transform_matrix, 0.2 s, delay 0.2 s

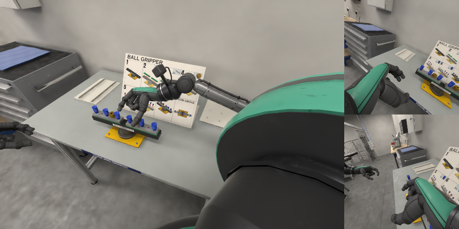R 427 -181 226, 2 76 -65, 100 0 4, 49, tips 15 3 124, 15 90 126, 6 44 75, -10 40 66, -21 39 59. L 588 93 184, -15 -75 -64, -98 20 0, 40, tips 15 -19 124, 24 -75 125, 7 -74 125, -10 -40 66, -22 -39 59. Base. Head -42 43. Camera 73 -55 568, 53 -49 -70, -67 -74 2
right matrix: -0.030 0.999 0.023 0.427 0.649 0.002 0.760 -0.181 0.760 0.038 -0.649 0.226; gripper: 0.049; thumb: 0.015 0.003 0.124; index: 0.015 0.090 0.126; middle: 0.006 0.044 0.075; ring: -0.010 0.040 0.066; little: -0.021 0.039 0.059
left matrix: -0.125 -0.980 -0.152 0.588 -0.631 0.197 -0.751 0.093 0.766 0.002 -0.643 0.184; gripper: 0.040; thumb: 0.015 -0.019 0.124; index: 0.024 -0.075 0.125; middle: 0.007 -0.074 0.125; ring: -0.010 -0.040 0.066; little: -0.022 -0.039 0.059
base: 0.000 0.000 0.000
head: -0.733 0.751

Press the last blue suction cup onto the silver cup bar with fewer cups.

right matrix: -0.077 0.997 -0.026 0.430 0.642 0.069 0.763 -0.158 0.763 0.042 -0.645 0.241
left matrix: -0.125 -0.980 -0.152 0.588 -0.630 0.197 -0.751 0.093 0.766 0.002 -0.642 0.183; thumb: 0.015 -0.020 0.124; index: 0.024 -0.074 0.125; little: -0.021 -0.039 0.059
head: -0.730 0.750
